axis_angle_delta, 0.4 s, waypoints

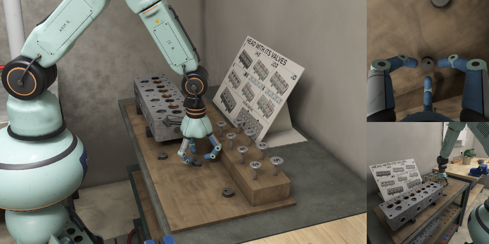R 428 -146 33, -1 1 -100, 86 52 0, 44, tips 0 -30 132, 26 15 133, -26 15 133. Base. Camera 147 -1128 681, 21 86 -45, 97 -26 -4

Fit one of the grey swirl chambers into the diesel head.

position: -0.1 0.0 -1.9; gripper: 2.2; thumb: 0.0 1.1 -0.3; index: -1.4 -0.8 -0.6; middle: 1.4 -0.8 -0.6
base: 0.0 0.0 0.0
